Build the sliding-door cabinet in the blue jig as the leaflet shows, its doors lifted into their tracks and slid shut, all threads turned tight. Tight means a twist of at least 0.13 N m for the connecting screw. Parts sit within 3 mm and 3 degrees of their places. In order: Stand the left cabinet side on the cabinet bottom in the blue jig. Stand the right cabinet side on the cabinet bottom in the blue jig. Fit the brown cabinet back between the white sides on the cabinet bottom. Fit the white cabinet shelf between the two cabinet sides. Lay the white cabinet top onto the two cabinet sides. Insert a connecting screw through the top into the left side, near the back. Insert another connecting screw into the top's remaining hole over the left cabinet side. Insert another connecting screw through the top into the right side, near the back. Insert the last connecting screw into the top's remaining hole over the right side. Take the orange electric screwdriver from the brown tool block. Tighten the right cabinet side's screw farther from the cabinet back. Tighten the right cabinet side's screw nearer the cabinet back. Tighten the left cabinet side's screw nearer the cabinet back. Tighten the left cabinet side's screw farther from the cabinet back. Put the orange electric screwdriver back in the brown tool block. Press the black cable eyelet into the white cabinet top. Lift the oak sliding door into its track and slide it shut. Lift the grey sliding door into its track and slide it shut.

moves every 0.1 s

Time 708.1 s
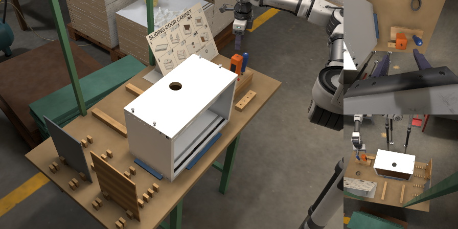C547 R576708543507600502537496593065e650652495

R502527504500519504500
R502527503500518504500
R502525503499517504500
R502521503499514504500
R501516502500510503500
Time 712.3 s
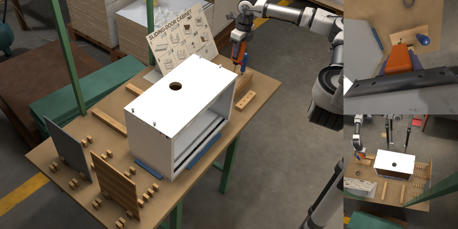C547 R577718543499600501565500576042e654659495

R498443497
R498443497e494476497
R497443497
R497443497
R497443496
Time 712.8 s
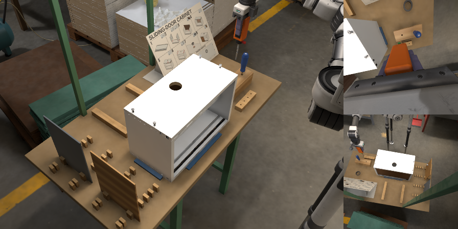C547 R575689542499600501565500576042e651646493

R496444493500501500500
R492447488500502500500
R484461476500505500500
R476478464500508500500
R471493456500510500500
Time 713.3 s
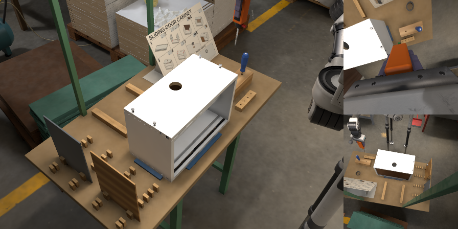C547 R569667532499600501570499571042e645634490

R470500454499510500500
R471503456499509500500
R475504461499508500500
R481507471500506500500
R486509481500503500500
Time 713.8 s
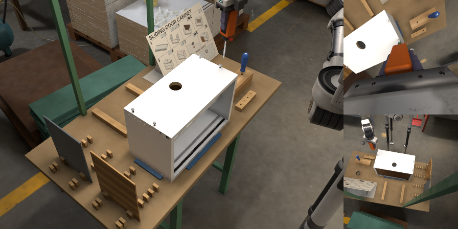C547 R555669512500600501580499560042e641630489

R493506491
R498502497
hold
hold
hold
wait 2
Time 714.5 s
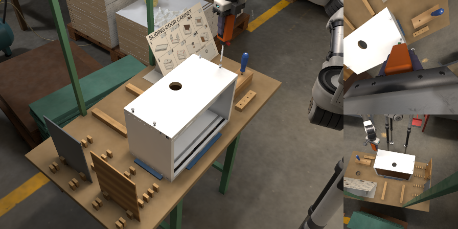C547 R553671510500600501581500559042e640630490

R500502500500501500500e499506503
R500505501e498511506
R500507501500501500500e498513507
R500506500e500511506
R500505500
